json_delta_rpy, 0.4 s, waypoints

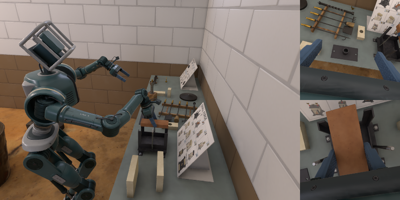R 611 -134 180, 40 -15 -90, -36 -93 0, 55. L 487 269 343, 78 -30 -55, -37 -93 0, 110. Base. Camera 322 -1098 826, 23 87 -44, 97 -24 2

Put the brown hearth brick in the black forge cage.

{"right": {"position": {"x": -5.0, "y": 1.3, "z": -75.9}, "rotation": {"roll": 0.0, "pitch": 0.4, "yaw": 0.3}, "grip": 0.41}, "left": {"position": {"x": -0.4, "y": 0.1, "z": 0.1}}, "base": {"forward": 0.2, "left": -0.3, "turn_left": 0.0}}
